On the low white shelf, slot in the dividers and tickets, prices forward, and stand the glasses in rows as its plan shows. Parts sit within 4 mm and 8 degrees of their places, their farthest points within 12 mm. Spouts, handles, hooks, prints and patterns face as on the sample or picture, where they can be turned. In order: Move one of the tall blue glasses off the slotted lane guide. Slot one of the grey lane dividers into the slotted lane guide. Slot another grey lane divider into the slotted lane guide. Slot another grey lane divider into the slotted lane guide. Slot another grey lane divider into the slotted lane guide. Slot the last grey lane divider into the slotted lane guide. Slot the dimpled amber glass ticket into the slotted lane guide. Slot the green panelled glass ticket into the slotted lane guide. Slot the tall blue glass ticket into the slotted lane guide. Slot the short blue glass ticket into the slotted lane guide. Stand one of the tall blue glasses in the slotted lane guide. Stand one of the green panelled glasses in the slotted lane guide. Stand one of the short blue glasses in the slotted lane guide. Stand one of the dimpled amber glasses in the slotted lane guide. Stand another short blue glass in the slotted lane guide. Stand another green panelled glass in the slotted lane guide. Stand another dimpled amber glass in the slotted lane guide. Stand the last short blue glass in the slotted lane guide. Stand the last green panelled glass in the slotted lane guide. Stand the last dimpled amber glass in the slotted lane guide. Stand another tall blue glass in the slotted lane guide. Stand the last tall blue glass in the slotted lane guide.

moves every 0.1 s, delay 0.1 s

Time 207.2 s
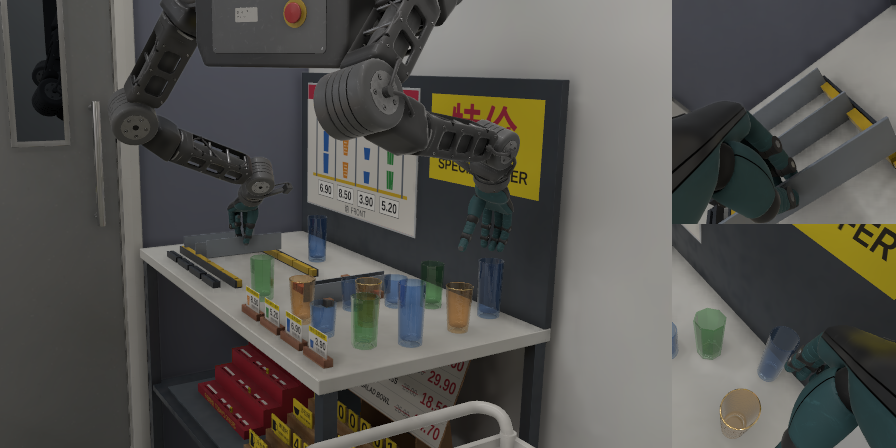C511 R571583601476597500556514582096t515488623i521606624m504606625r487607622e511512517 L443613736495600506550508414000t515460624i524448625m506447625r490457555e392528661

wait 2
L500503500499499500500
L500506500
L500508500500499500500
L500508499
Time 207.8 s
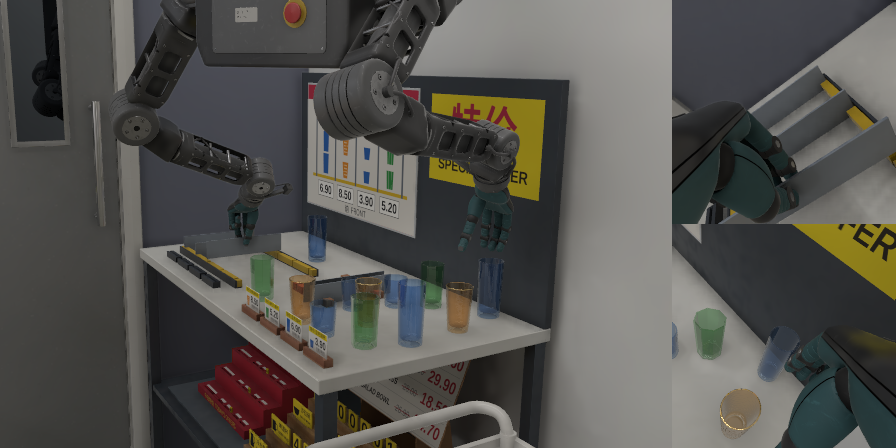C511 R571583601476597500556514582096t515488623i521606624m504606625r487607622e511512517 L443614736495600506551508414000t515460624i524448625m506447625r490457555e393528661

L500508499
L500509500
L500510500
L500513499
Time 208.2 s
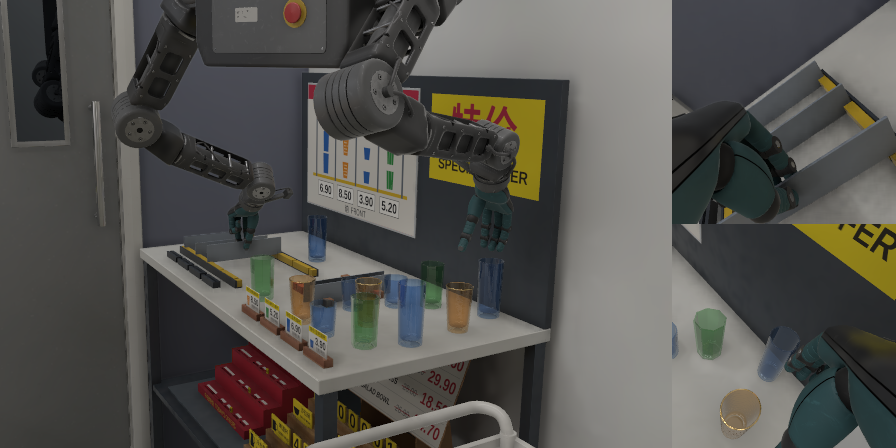C511 R571583602476597500556514582096t515488623i521606624m504606625r487607622e511512517 L443617736495600506551508414000t514460624i524448625m506448625r490457555e394529661

L500510499
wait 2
L499502499t504480492i497511496m500509496r500500501
L499501499
L499501499t501493498i499504499m500503499
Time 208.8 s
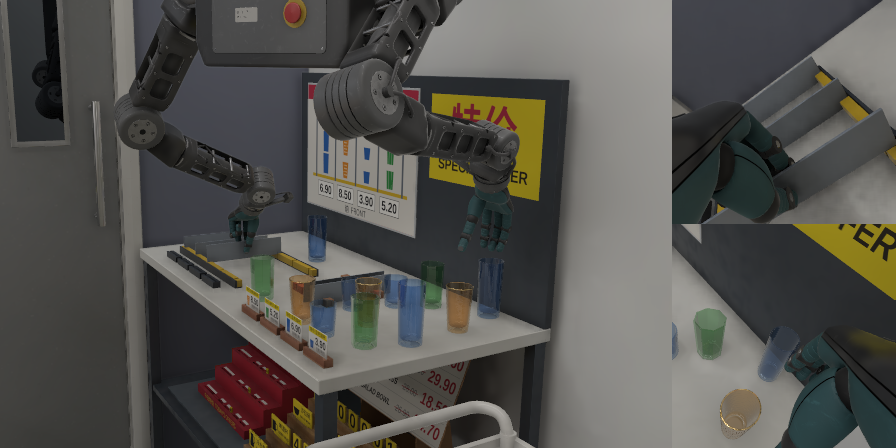C511 R571583602476597500556514582096t515488623i521606624m504606625r487607622e511512517 L443619736495600506551508414000t514460624i524448625m506448625r490457555e396530661

Lt499501500i500499500m499499500r500500499
Lt499503500i500496500m500497500r500500499
Lt500505500i501493501m500495500
Lt500507500i500490500m500492500r500502505
Lt501505500i499494499r500502507
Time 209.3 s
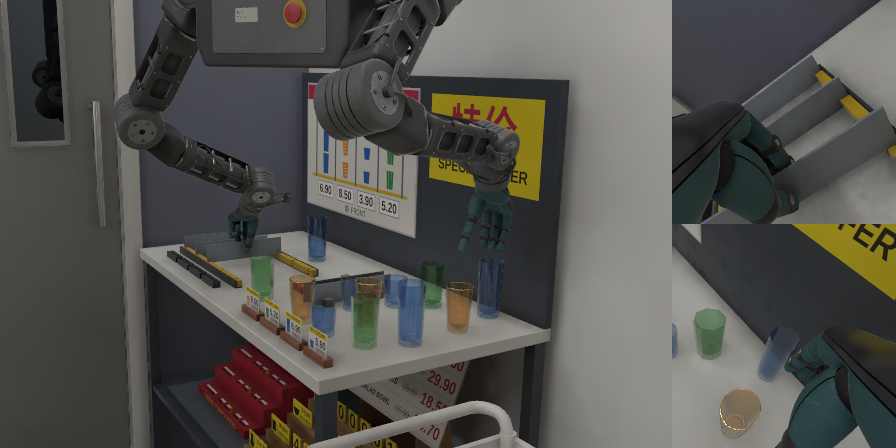C511 R571583601476597500556514582096t515488623i521606624m504606625r487607622e511512517 L443619736495600506551508414004t514464624i524444626m506444625r490457555e396530660

Li499497499r500502508
L500498500r500501506
L500492500
L500486500r500500502
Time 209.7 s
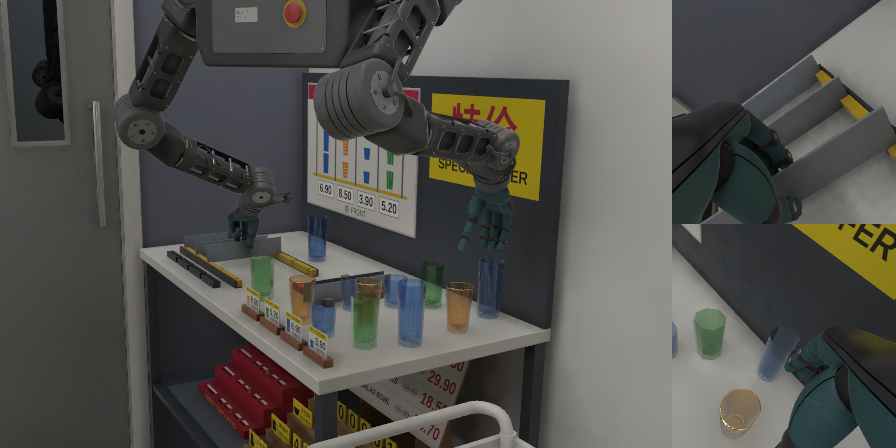C511 R571583601476597500556514582096t515488623i521606624m504606625r487607622e511512517 L443619736495600506551508414015t515468624i524438625m506438625r490460564e395530660

L500481500
L500480500e490492504
L500485501499500499500
L500492502499501498500
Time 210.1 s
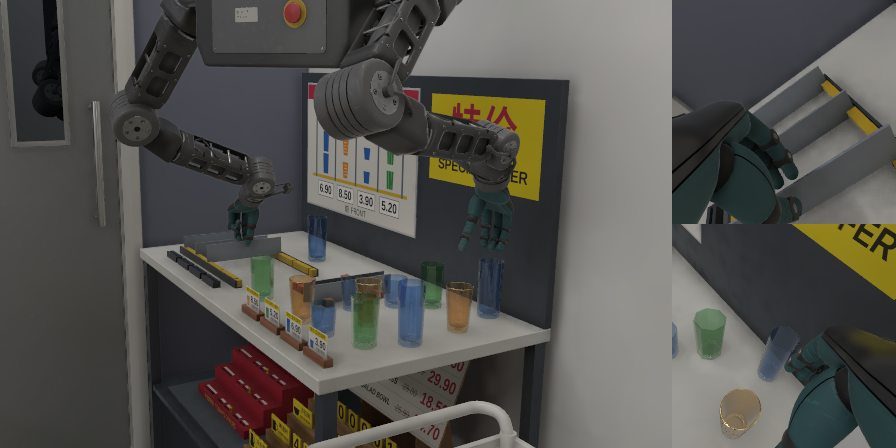C511 R571583601476597500556514582096t515488623i521606624m504606625r487607622e511512517 L443613736495600506551508414015t515468624i524438625m506438625r490460566e392528661

hold
hold
hold
Lt500496500i500505500m500505500
L500500500
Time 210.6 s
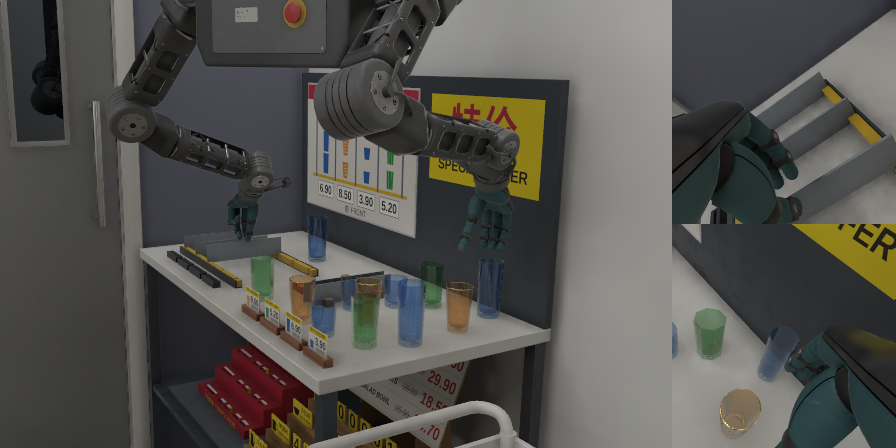C511 R571583601476597500556514582096t515488623i521606624m504606625r487607622e511512517 L443611736497600505550506414015t515468624i524438625m506438625r490460566e391527661

Li500505500m500505500
Lt500497500i500505500m500505500
Lt500497500i500505500m500505500
Lt500497500i500505500m500505500
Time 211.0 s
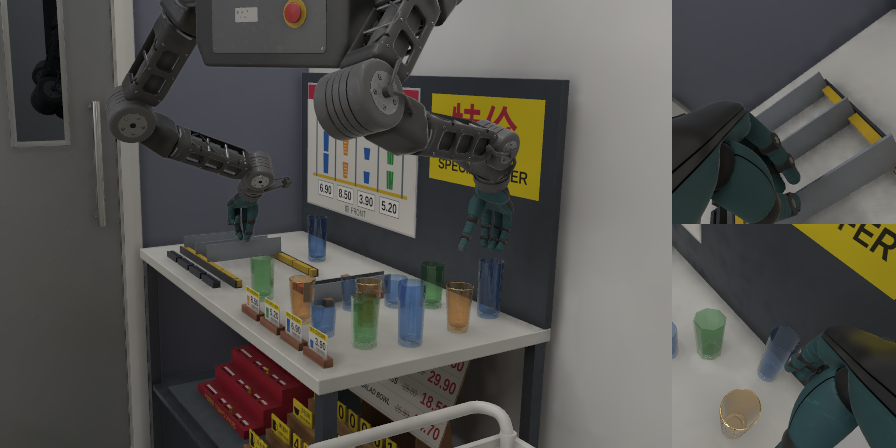C511 R571583601476597500556514582096t515488623i521606624m504606625r487607622e511512517 L443611736497600505550506414005t515464624i524444625m506444625r490460566e391527662

Lt500496500i500504500m500504500
hold
L500503500t500496501
L500507500t500499500i499501499
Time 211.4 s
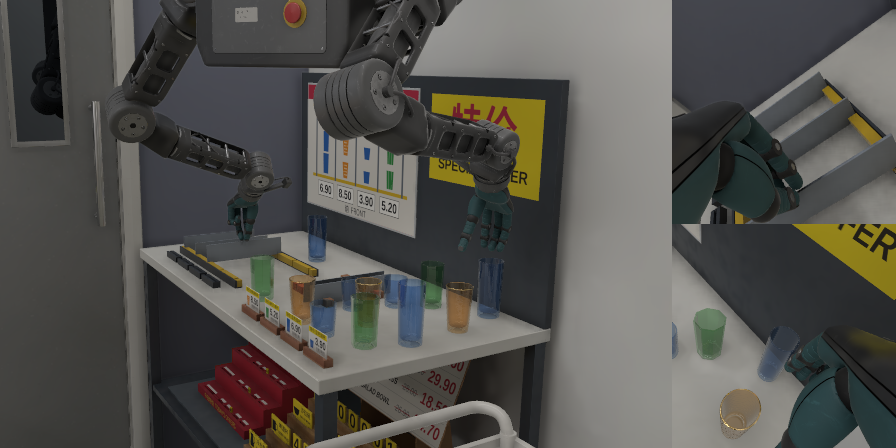C511 R571583601476597500556514582096t515488623i521606624m504606625r487607622e511512517 L443611736497600505550506414000t515460624i524449626m506449626r490460566e391527662

L501511499t501490496i498505498m500505497r500500499
L501514498t501489495i498507497m500507497r500500497
L502517496t502492497i499505499m500504499
L502522494t502492498r500499498
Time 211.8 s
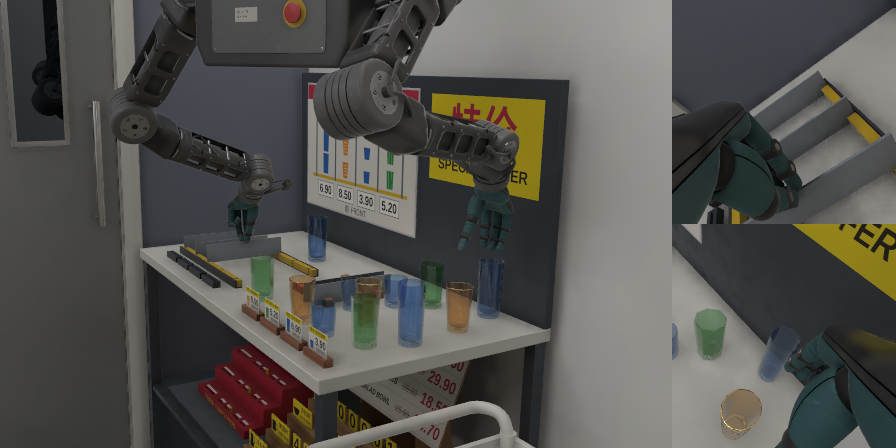C511 R570583602476597500556514582096t515488623i521606624m504606625r487607622e511512517 L443612737496600506551507414000t514460624i523451625m506451624r490460565e392527661

L503524492
L503524492
L503525491
L502525491
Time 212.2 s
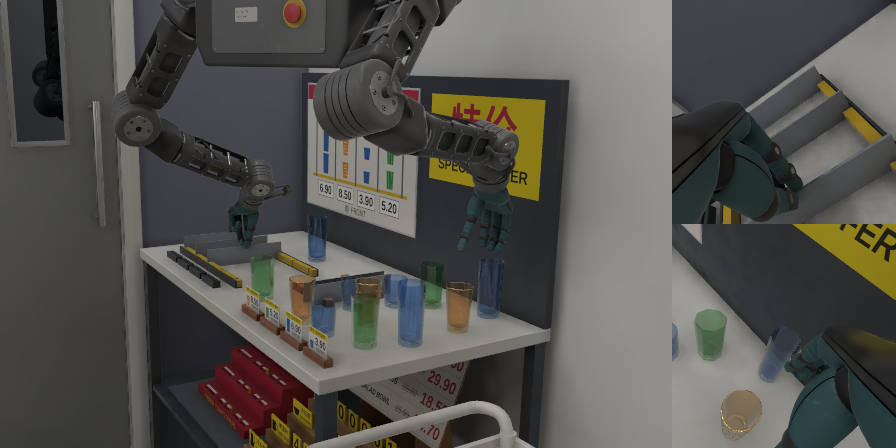C511 R570583602476597500556514582096t515488623i521606624m504606625r487607622e511512517 L443616737496600506551507414000t514463625i524450626m507450625r490459563e394529661

L502514496i498507497m499508496
L502509495t501489496i498508497r500500499
L502501496t501488496i498509497m499509496
L501490497t501486495m499510495
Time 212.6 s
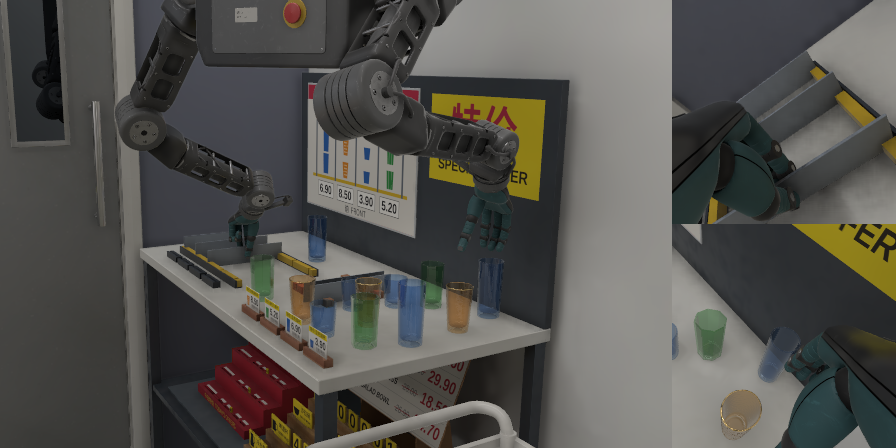C511 R571583602476597500556514582096t515488623i521606624m504606625r487607622e511512517 L444622736496600506551507414000t515462625i524449626m507449626r490459562e397531660

L500481499t501486495i497510496r500500499
L499474501t501485495i496512496m498512493e486490505
L499478503t501484494m497512493
L499488503t502481493r500500499
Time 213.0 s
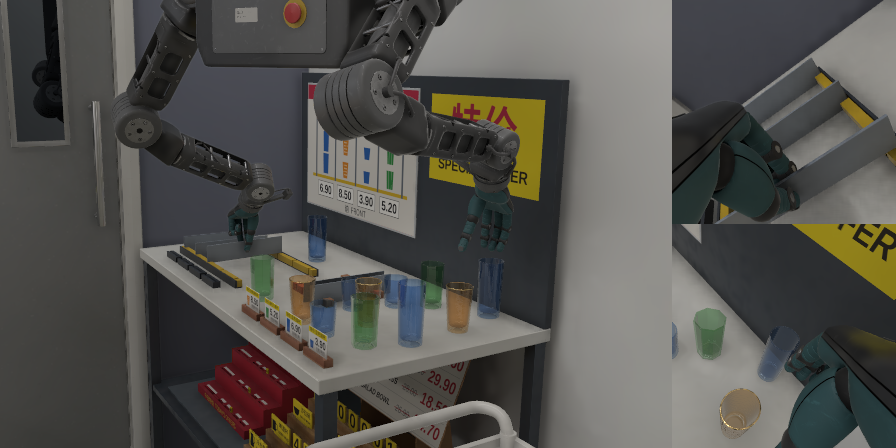C511 R571583601476597500556514582096t515488623i521606624m504606625r487607622e511512517 L443616736496600505551506414000t514462625i525450626m508449626r490459561e393529661

Lt503478492i497508497
Lt504476491
hold
Lt504474490i497509496m498511493r500499499
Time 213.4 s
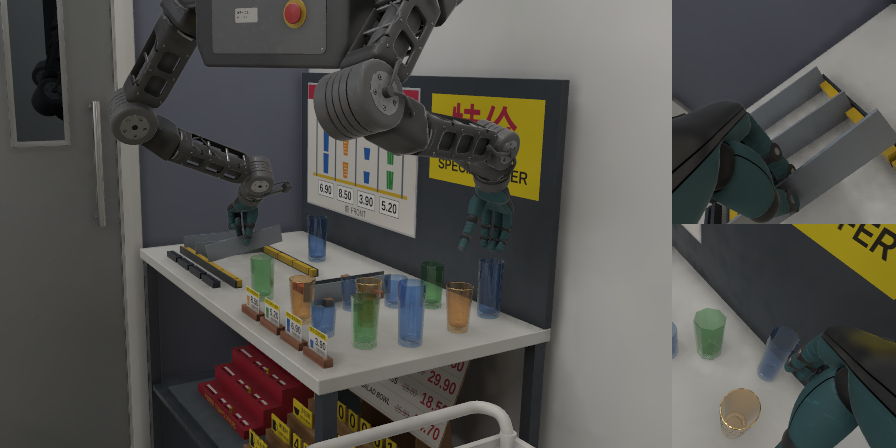C511 R571583601476597500556514582096t515488623i521606624m504606625r487607622e511512517 L443613736497600505551506414000t513464625i524452625m507451625r490459560e392528661

hold
L501499501499500501500t504473489i496511496m497512493
L502500501499499502500t504472488m496513492r500500499
L502501502498499504500t504471488i496513495m496514492
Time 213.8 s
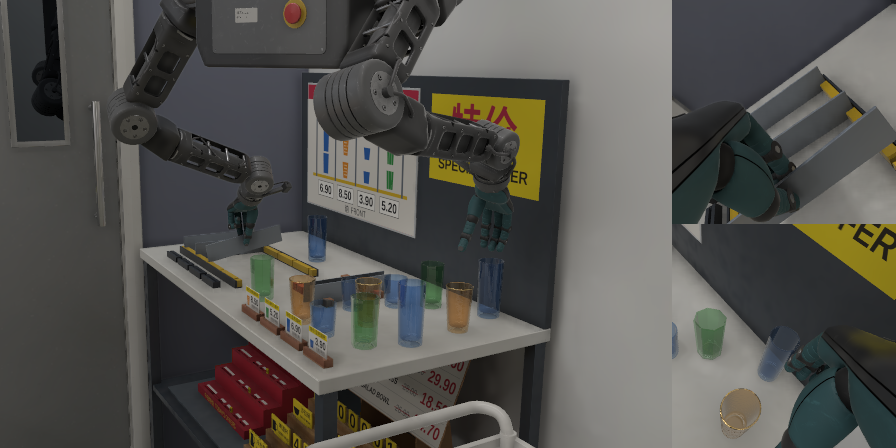C511 R571583601476597500556514582096t515488623i521606624m504606625r487607622e511512517 L443613736496600505551506414000t514463625i524451625m508450625r490458559e392528661

L501502501498500505500t505470487m496515491
L501501501498500505500t505469486r500500499
L501501501498499504500t506468485m497516490
L501501501497499504500t506467484m497517489r500499499
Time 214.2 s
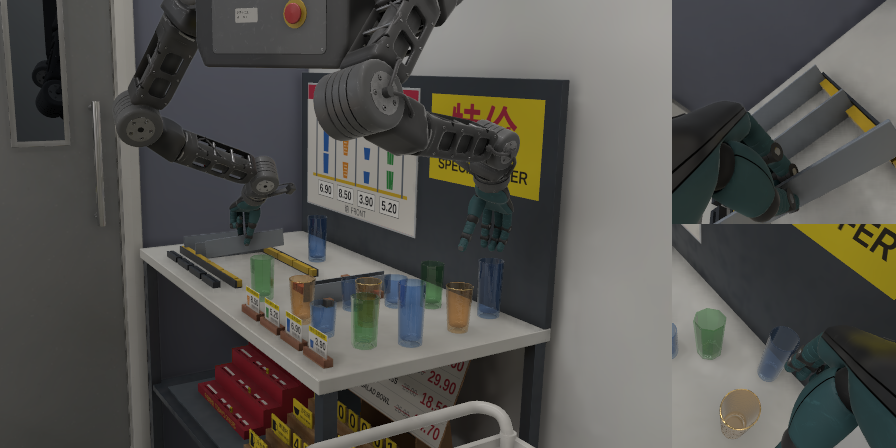C511 R571583601476597500556514582096t515488623i521606624m504606625r487607622e511512517 L443613737491600503551507414000t513463625i526453625m507450625r490458558e395529663

L501501501497499504500t506466484i494511495
L501501501498500505500t506465483i493512494m497518488
L501502501498500505500t507464482i493513494r500500499
hold
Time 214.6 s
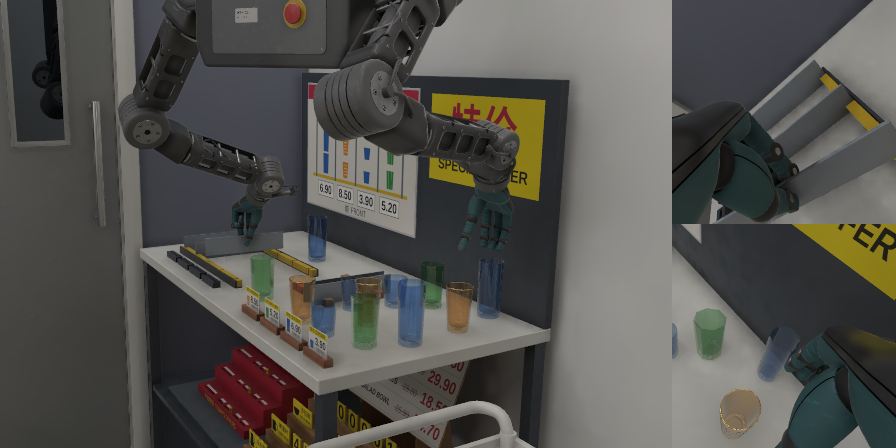C511 R571583602476597500556514582096t515488623i521606624m504606625r487607622e511512517 L443614737485599499551507414000t513463625i526453625m507450625r490457557e398531664

Lt508462480i493514493m497519487
L500500500500499501500t508462480i495516492m497520487
L500500500
L501500500500500500500
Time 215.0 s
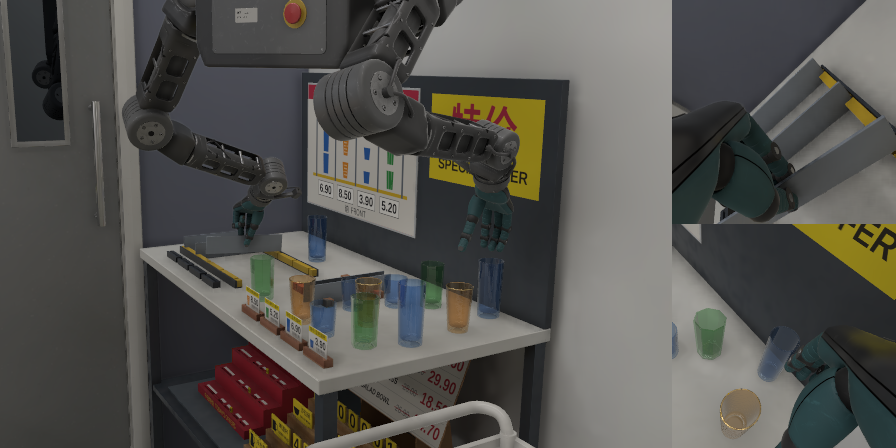C511 R571583601476597500556514582096t515488623i521606624m504606625r487607622e511512517 L443614737482598498551508414000t513462625i523451625m506450625r490457557e399531665

hold
hold
L499500501500499499500
L499501501500498497500
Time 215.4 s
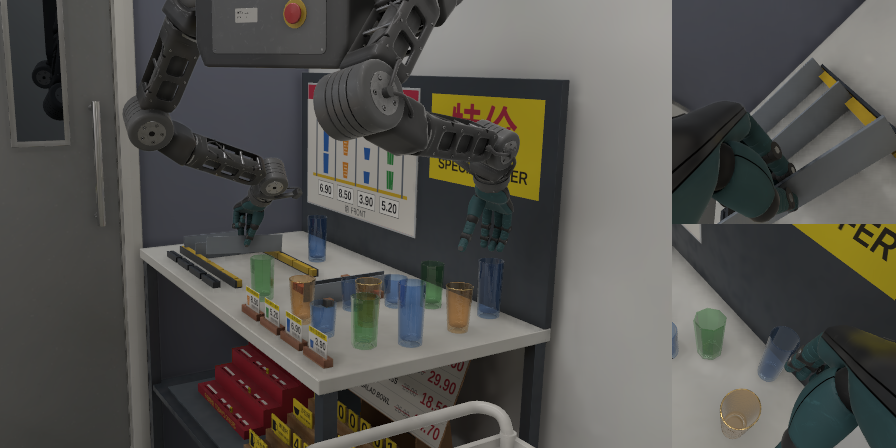C511 R571583601476597500556514582096t515488623i521606624m504606625r487607622e511512517 L444614737482598498551508414000t513462625i523452625m506450625r490457557e399531665

L498502500500498497500
L499502499500498497500
L499502499501498497500
L499501500501498497500
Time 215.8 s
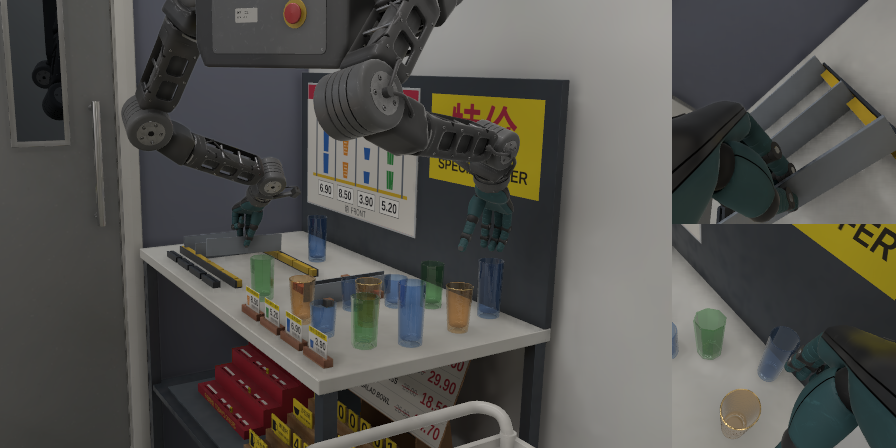C511 R571583601476597500556514582096t515488623i521606624m504606625r487607622e511512517 L443615737485599497554506416000t513462625i523452625m506450625r490457557e399531665

L499501500500498498500
L500500500500499499500
hold
L500500500
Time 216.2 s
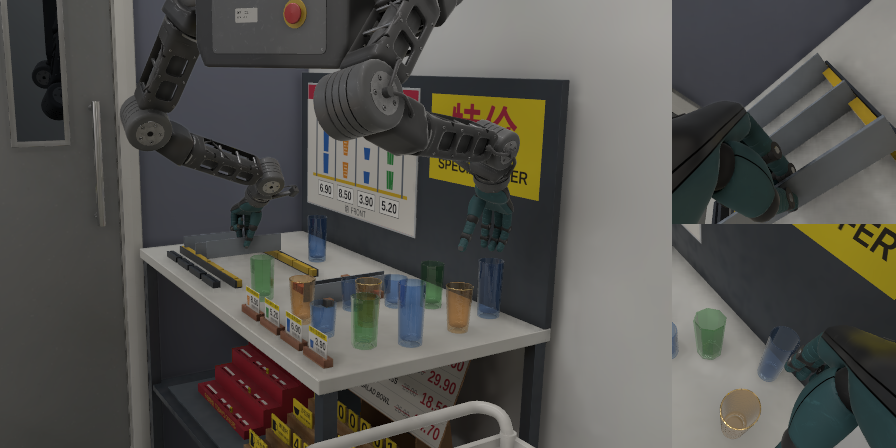C511 R571583601476597500556514582096t515488623i521606624m504606625r487607622e511512517 L443615737488599498556505417000t513462625i523452625m506450625r490457557e399531664

hold
L500502501
L500505500
L501508500
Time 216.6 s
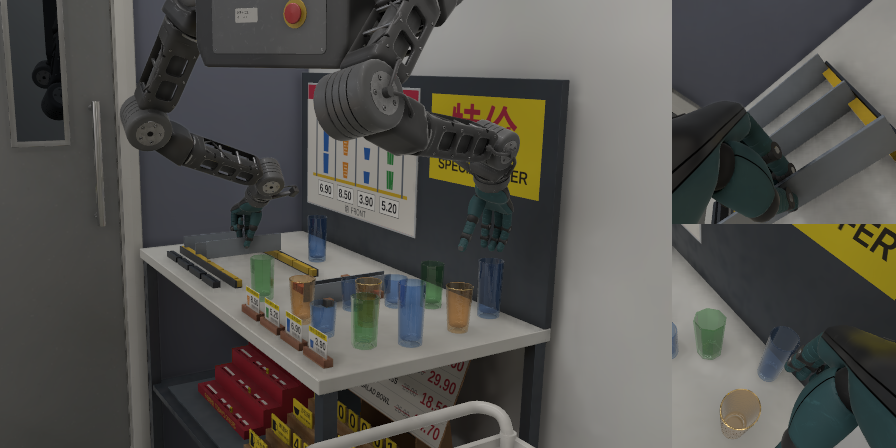C511 R571583601476597500556514582096t515488623i521606624m504606625r487607622e511512517 L443616737488599498556505417000t513462625i523452625m506450625r490457557e399531664

L501510499500501500500
L500511500
L499512499
L500516498
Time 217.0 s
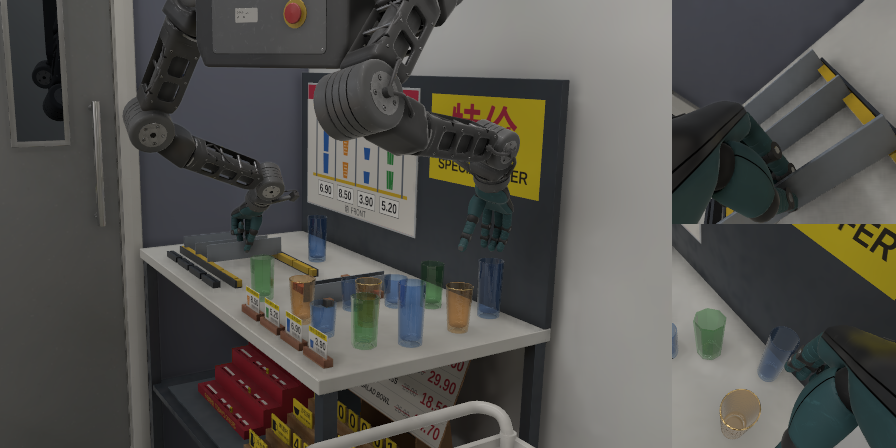C511 R571583602476597500556514582096t515488623i521606624m504606625r487607622e511512517 L443618738488599498555505417000t512462625i523452625m506451625r490457557e400532664

L500519498t508462480i495517492m498517490r500499499
L500518498
hold
hold
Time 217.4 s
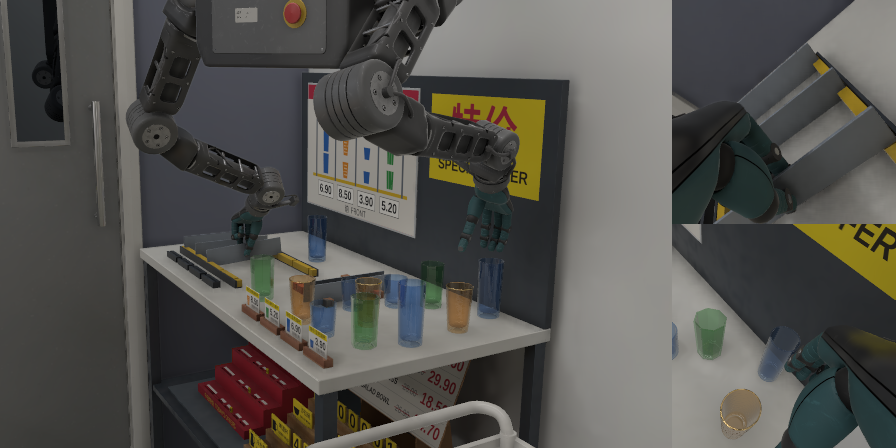C511 R571583602476597500556514582096t515488623i521606624m504606625r487607622e511512517 L444622738488599498555505417000t511463625i523453625m506451625r490457556e402533664

hold
L500504499
L500501500t507469487i497512494m499512493
L500500501t502489497i499504498m499505498
Lt500501500i501499500m500499500
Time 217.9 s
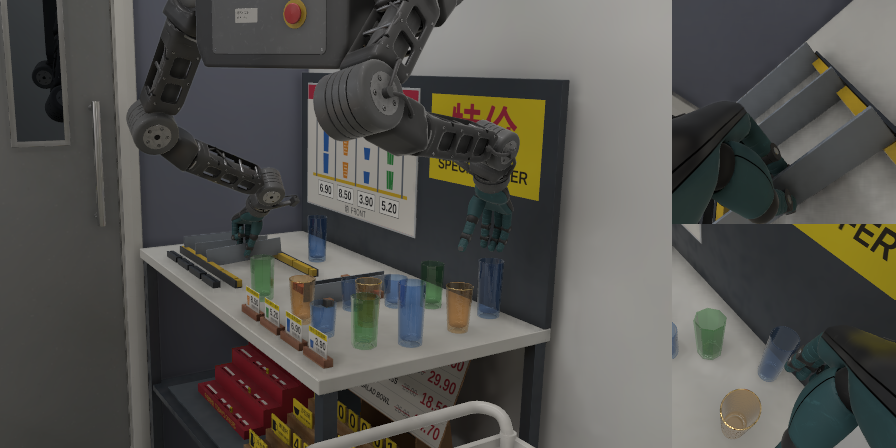C511 R571583602476597500556514582096t515488623i521606624m504606625r487607622e511512517 L444622738488599498555504417000t510463625i520452625m505451625r490457556e402533664

Lt501503500i502498500m501497499
Lt501504499i500496500m501495499
Lt503506500i501487501m501489500r500502504
Lt504506500i501489501r500503506
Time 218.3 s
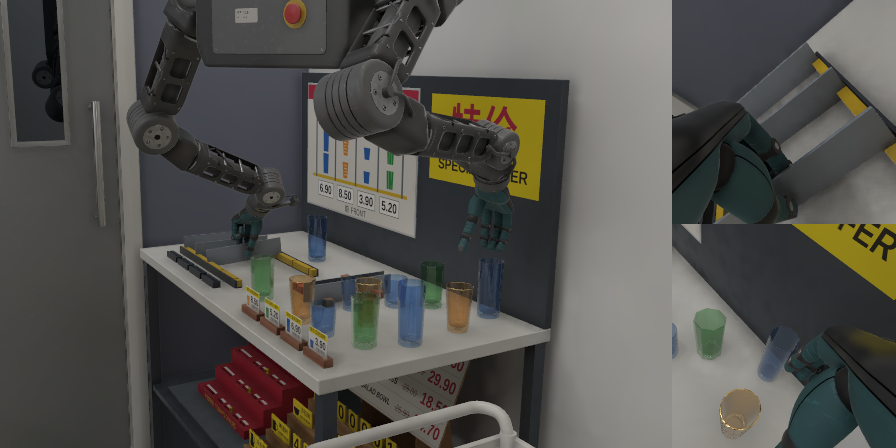C511 R571583601476597500556514582096t515488623i521606624m504606625r487607622e511512517 L444622738488599498555505417005t511468624i522449625m506447624r490457556e402533664

Lt503500500m500494501r500503507
L502500500t502497500r500501506
L507498503501501498500t501496500r500500504
L514495507502502497500e503499505
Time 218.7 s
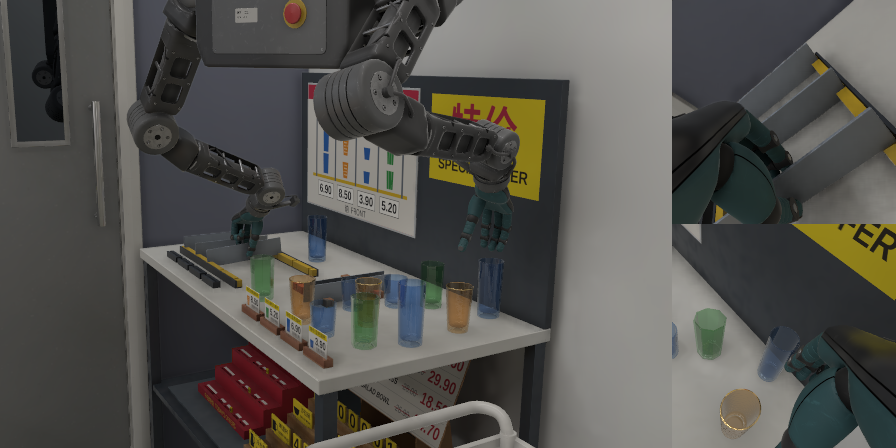C511 R571583601476597500556514582096t515488623i521606624m504606625r487607622e511512517 L444622738488599498555505417015t514469625i523439626m506439625r490460564e402533664

L520492510504503496500r500500501
L522491511504504496500
L521492509504503495500
L517493507503503496500
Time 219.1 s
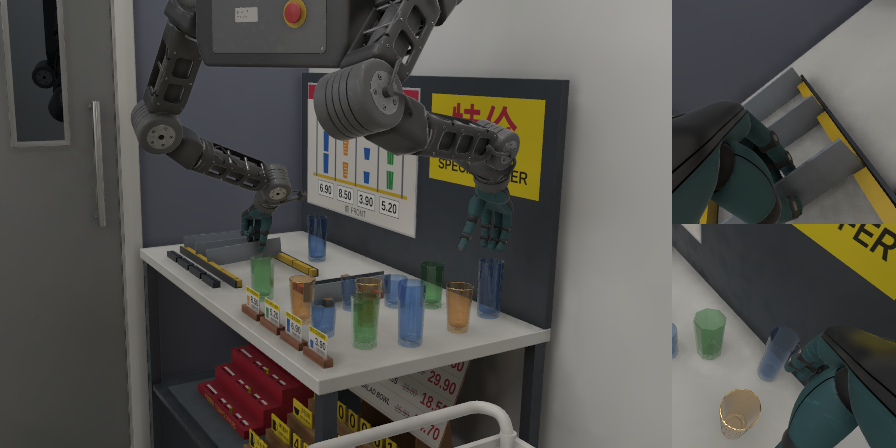C511 R571583601476597500556514582096t515488623i521606624m504606625r487607622e511512517 L452619742494600503552506415014t515468625i523439626m506439625r490460566e404533666

L510496504
L504499502
Li501500500
Lt500494500i501506500m500505500
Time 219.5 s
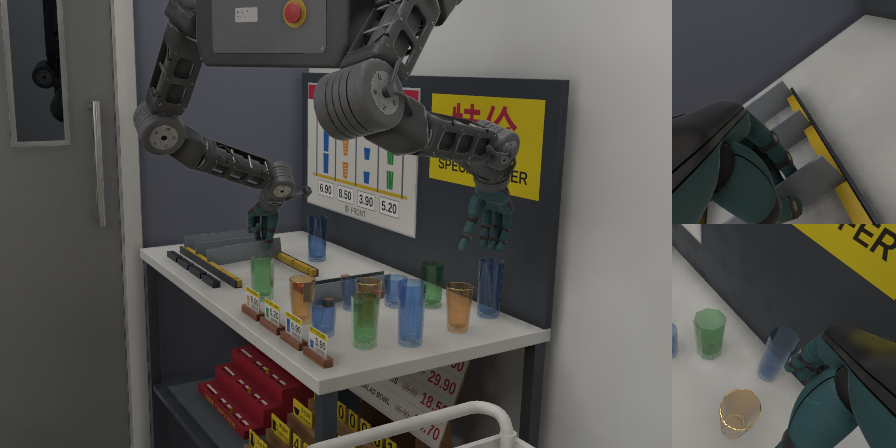C511 R571583601476597500556514582096t515488623i521606624m504606625r487607622e511512517 L456617744496600505550506414014t515468625i523439626m506439625r490460566e405534666

hold
Lt500494500i500507500m500505500
Lt500494500i499507500m500505500
Lt500494500m500505500
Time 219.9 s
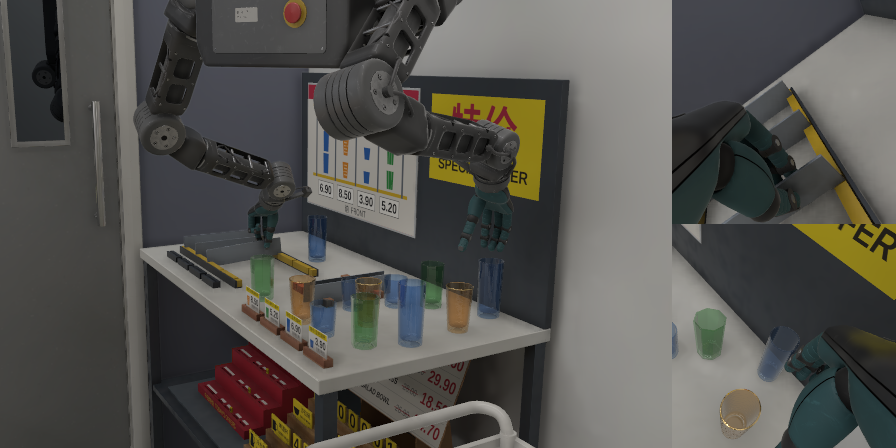C511 R571583601476597500556514582096t515488623i521606624m504606625r487607622e511512517 L456617744497600505550506414002t515462625i524445626m506444626r490460566e405534666

L500503500t501492497i499505498m500503498
L500507499t502479491i497511495m499508495r500500498
L500510499t504467482i496516492m499513492r500500497
L500511498t505464480i495518491m499514492
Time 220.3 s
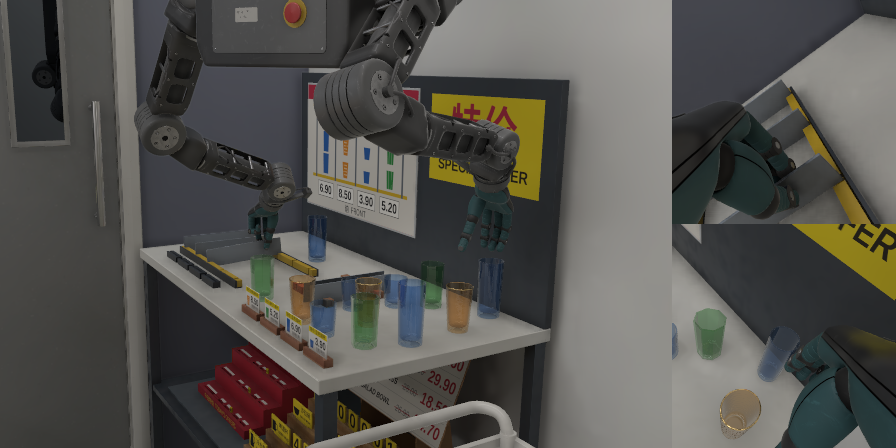C511 R571583602476597500556514582096t515488623i521606624m504606625r487607622e511512517 L456618744497600505550506414000t514460624i524448626m506447624r490460565e406534666

L500513498r500500497
L501514498t505465481r500500497
hold
L499509497r500500497
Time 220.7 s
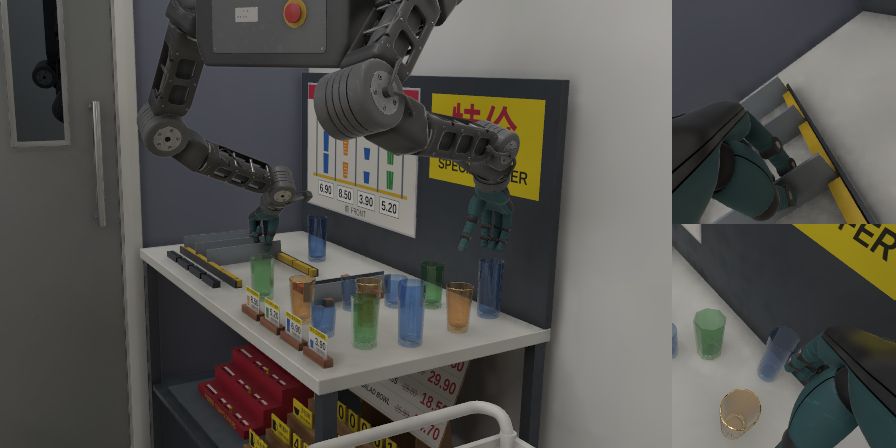C511 R571583602476597500556514582096t515488623i521606624m504606625r487607622e511512517 L456621744497600506550507414000t513459624i525448626m501448624r490460561e407535666

hold
hold
L499504499t503482493i497510496m503508496
L500498500t500501500i500501500m500501500r500500501
L500489500t500502500i500498500m499498500
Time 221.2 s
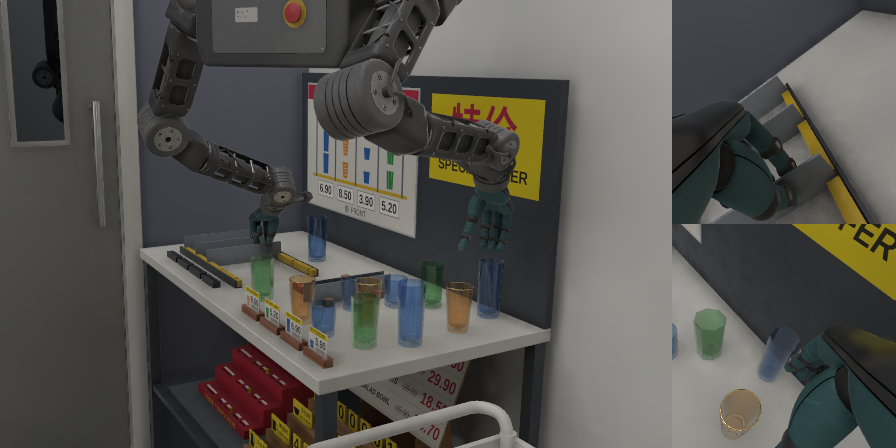C511 R571583602476597500556514582096t515488623i521606624m504606625r487607622e511512517 L456621744497600506550507414000t514459624i525448626m502447624r490460558e407535666

L502479498t500504500i500496500m499496500e489495502
L507475490t500506500i500489500m499492500r500500502
L513478480t501506500i500489499m502491500r500500504
L523484465i499495499m503496500r500500505
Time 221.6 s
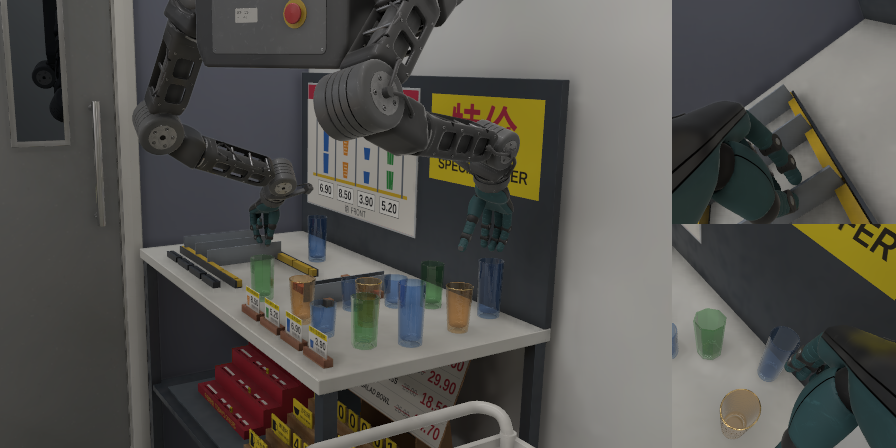C511 R571583602476597500556514582096t515488623i521606624m504606625r487607622e511512517 L457614743496600506550507414006t514464624i525442626m501443625r490460560e404534666

L529488455i499500500m504499501r500500504
L533492450m503501501r500500503
L533495449e511509481
L533497450m501500500e514508482
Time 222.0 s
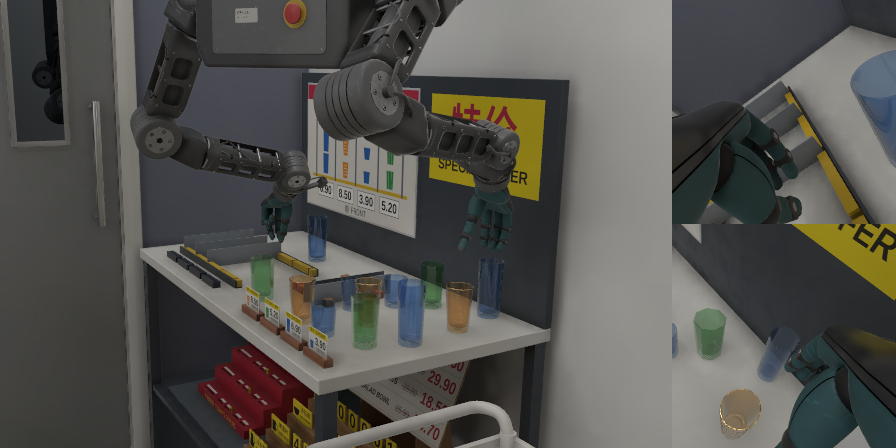C511 R571583601476597500556514582096t515488623i521606624m504606625r487607622e511512517 L468609727497600505550506414015t514468624i524437626m505438625r490460565e405536659

L532498450e516509481
L533498449e519510479
L533499449e520510478
L533499450e522508478
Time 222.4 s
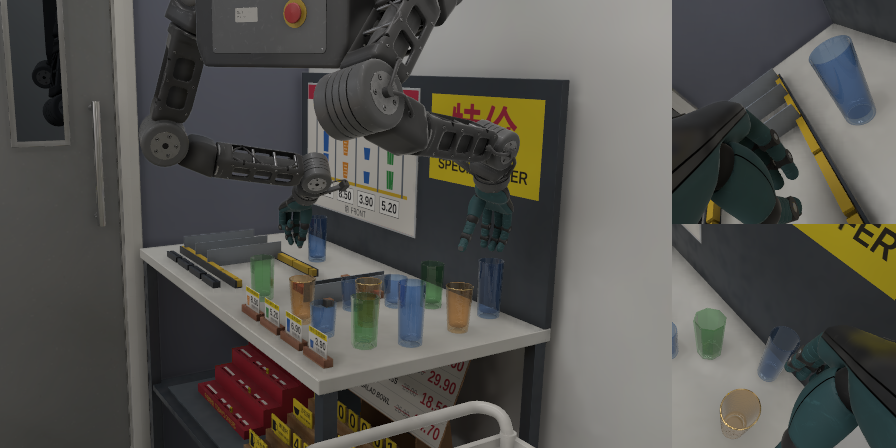C511 R571583601476597500556514582096t515488623i521606624m504606625r487607622e511512517 L481607706496600505550506414015t514468624i524438626m506438625r490460566e411540651

L532500450e523507478
L532501449e525506478
L533502449e526505478
L533503450e528504478
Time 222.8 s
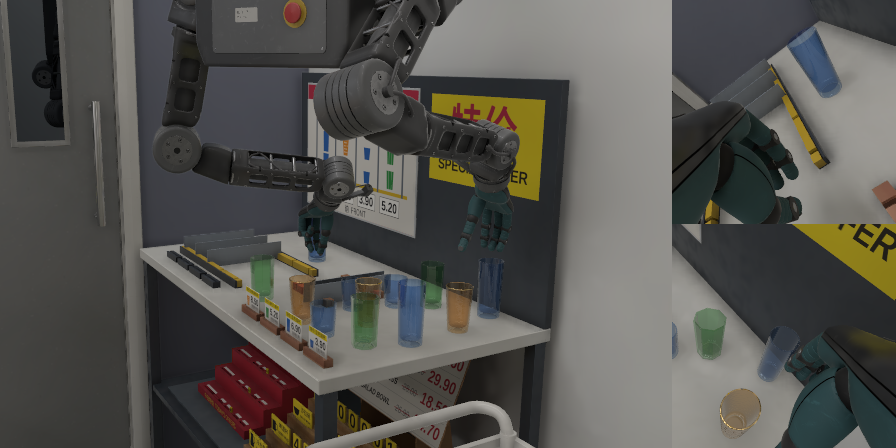C511 R571583601476597500556514582096t515488623i521606624m504606625r487607622e511512517 L494607687496600505550507414015t514468624i524438626m506438625r490460566e421543643

L531505453e528503479
L524509463
L516511475
L508508488
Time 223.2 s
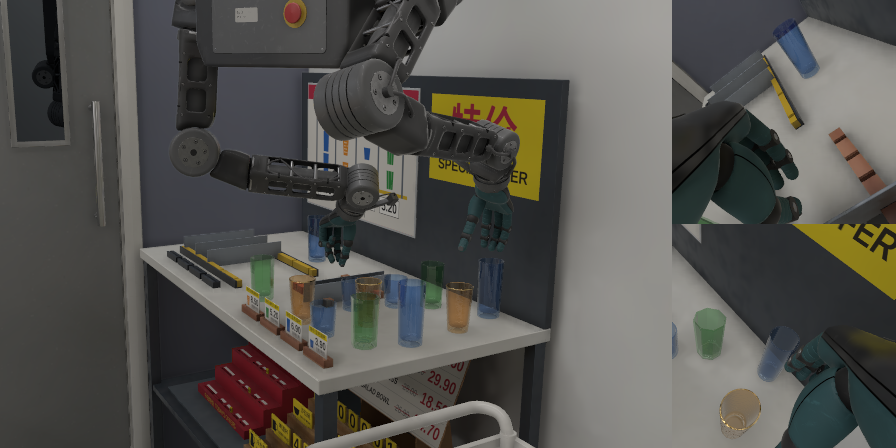C511 R571583601476597500556514582096t515488623i521606624m504606625r487607622e511512517 L506609668496600505550507414015t514468624i524438626m506438625r490460566e432544634

hold
hold
hold
L499500500
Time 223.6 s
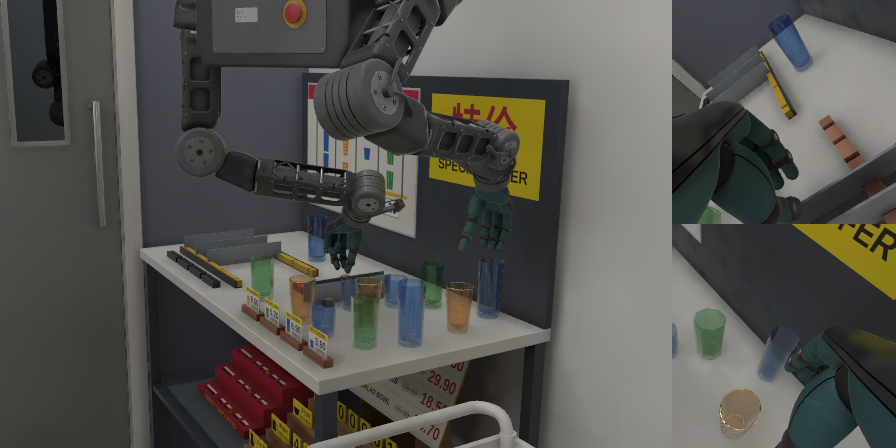C511 R571583601476597500556514582096t515488623i521606624m504606625r487607622e511512517 L508611665496600505550506414015t514468624i524438626m506438625r490460566e434544633

hold
hold
L499500500
hold
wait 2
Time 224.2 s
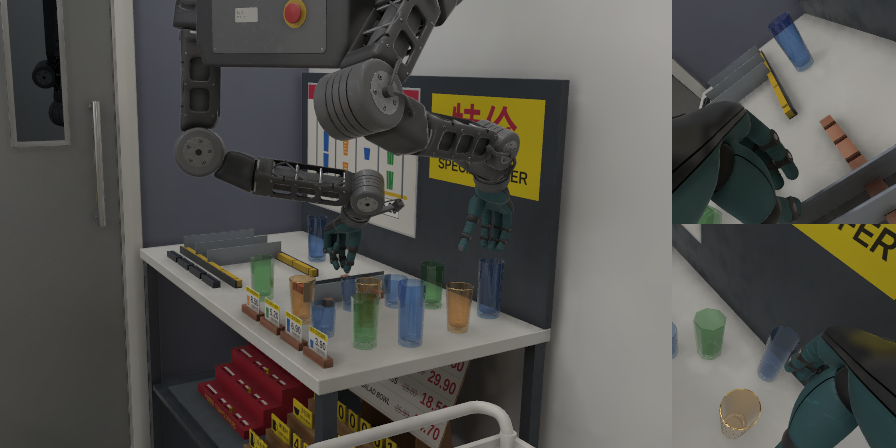C511 R571583601476597500556514582096t515488623i521606624m504606625r487607622e511512517 L507611665496600505550506414015t514468624i524438626m506438625r490460566e434544633

L501504499
L502508498
L503513498
L502515499
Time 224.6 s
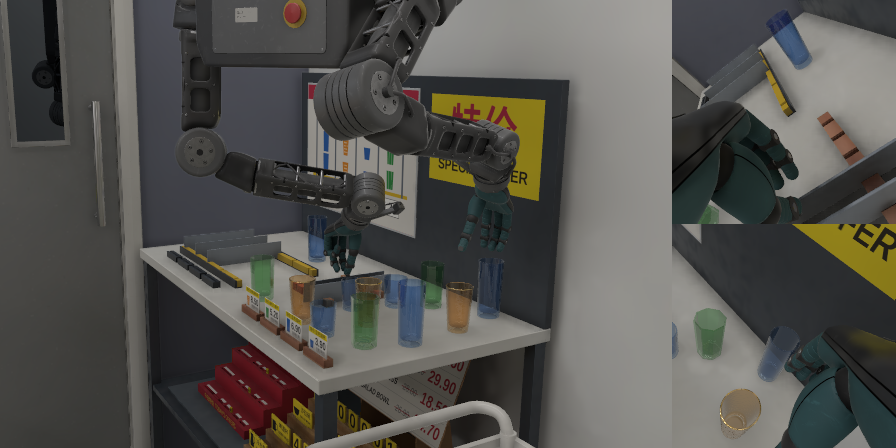C511 R571583601476597500556514582096t515488623i521606624m504606625r487607622e511512517 L508613665496600505550506414015t514468624i524438626m506438625r490460566e434544633

L501516500
L500515500
L500510500
hold
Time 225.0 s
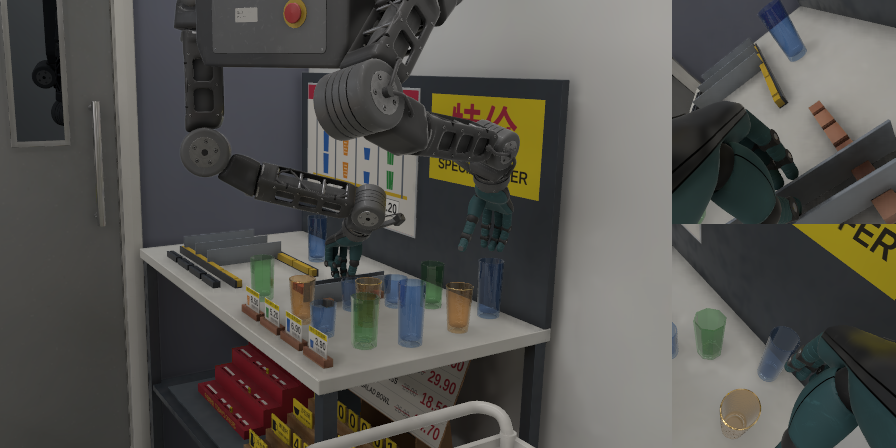C511 R571583601476597500556514582096t515488623i521606624m504606625r487607622e511512517 L508619664496600505550506414015t514468624i524438626m506438625r490460566e437544633

hold
Lt501496501i500506500m500505500
hold
Lt500495500i500506500m500505500
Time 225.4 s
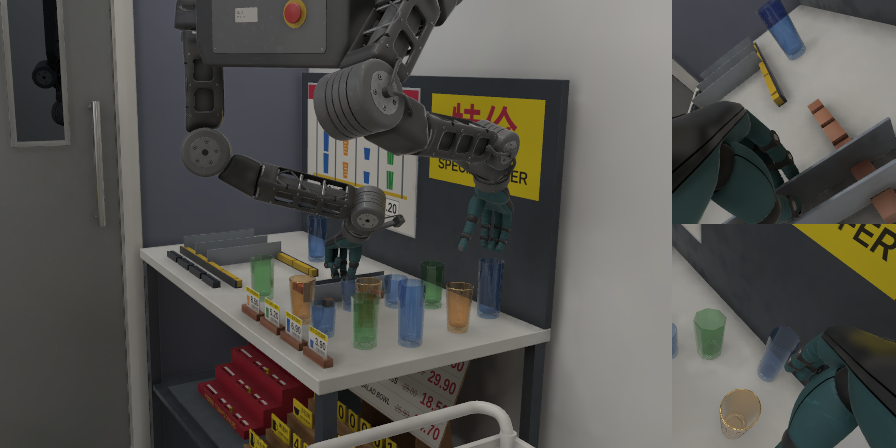C511 R571583601476597500556514582096t515488623i521606624m504606625r487607622e511512517 L508620664496600505550506414010t515466625i524441626m506441626r490460566e437544633

Lt500494500i500506500m500505500
Lt500494500i500506500m500505500
Lt500495500m500505500
Lt501493497i499504498m500502498
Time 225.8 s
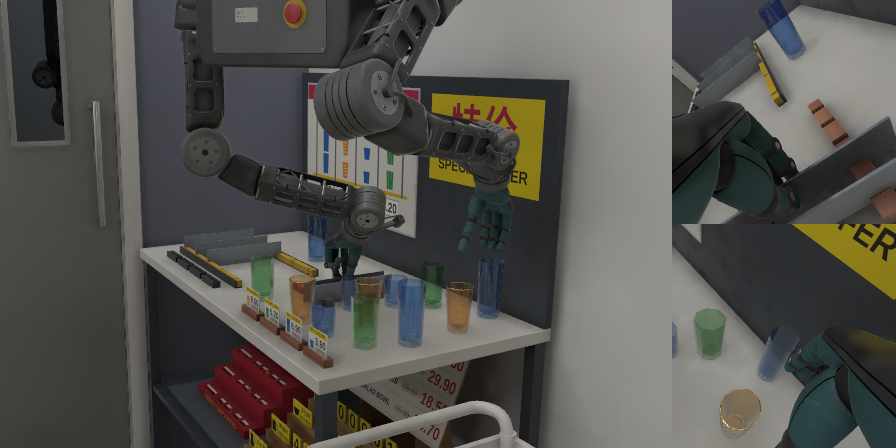C511 R571583601476597500556514582096t515488623i521606624m504606625r487607622e511512517 L508620664496600505550506414000t515461625i525446627m506446626r490460566e437544633

Lt502487494i498506496m500504496r500500497
L500499500t502482492i497508496m500506496
L500493500i497509496r500500497
L500485500m499507497r500500497
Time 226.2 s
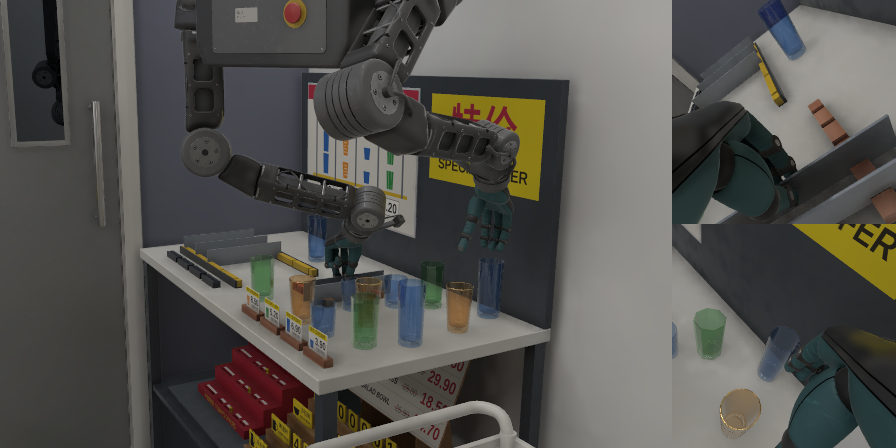C511 R571583601476597500556514582096t515488623i521606624m504606625r487607622e511512517 L508619664496600505550506414000t515459624i524446626m506446625r490460563e437544633

L500481500t502485494i498510496
L500482500r500500497
L500489500
Lm500508496r500499497
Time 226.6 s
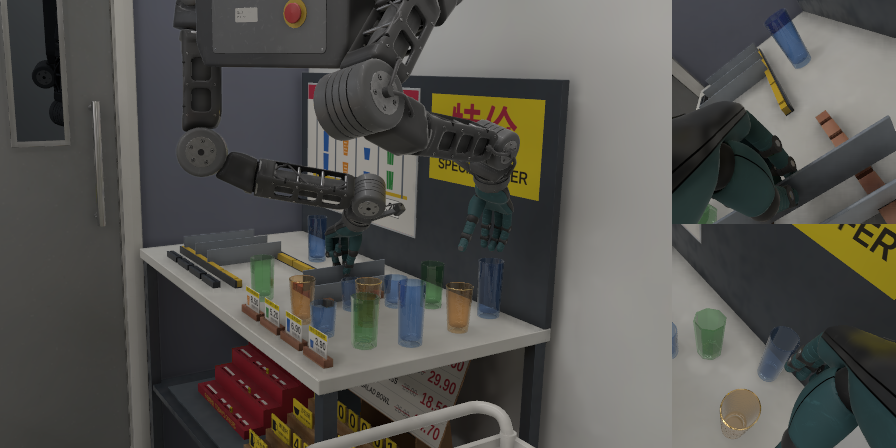C511 R571583601476597500556514582096t515488623i521606624m504606625r487607622e511512517 L508613664496600505550506414000t515459624i524447625m506446625r490460560e435544632

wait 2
Lt502484494r500499498
hold
L501500500
hold
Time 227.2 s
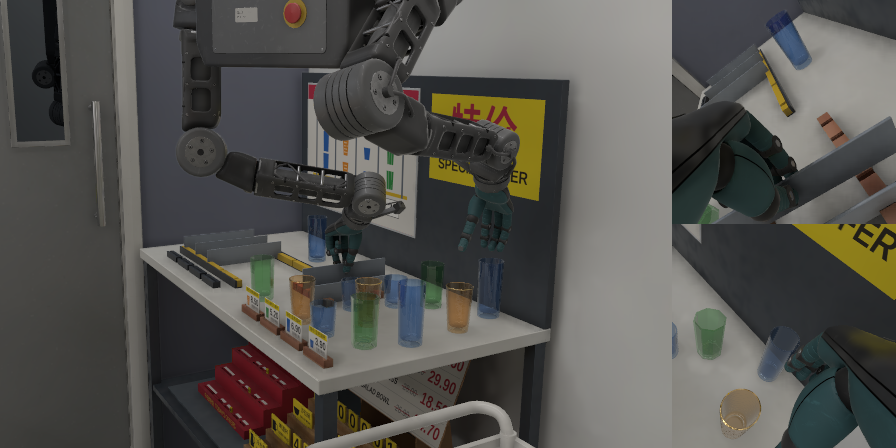C511 R571583601476597500556514582096t515488623i521606624m504606625r487607622e511512517 L508612664496600505550506414000t515459624i524447625m506446625r490458556e435544632

hold
hold
L498486502e495500504
L495473505e490500505
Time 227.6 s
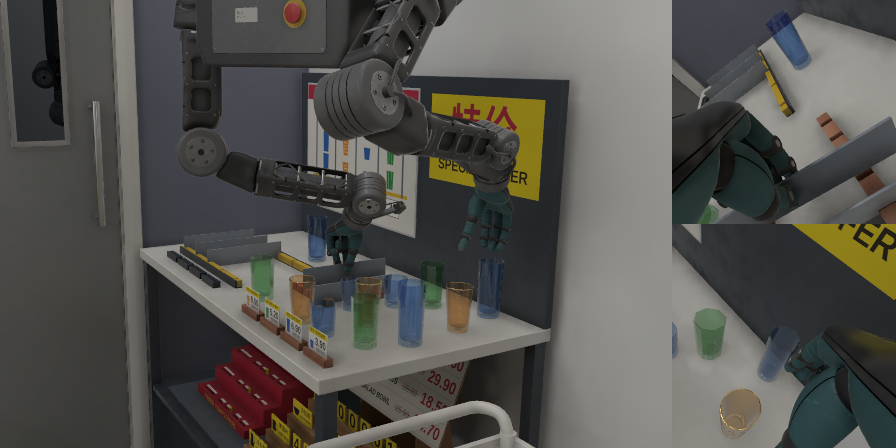C511 R571583601476597500556514582096t515488623i521606624m504606625r487607622e511512517 L508612664496600505550506414000t515459624i524447625m506446625r490458556e435544632

L487464513e482499507
L478466520500499500500e476499509
L469471530
L462479537
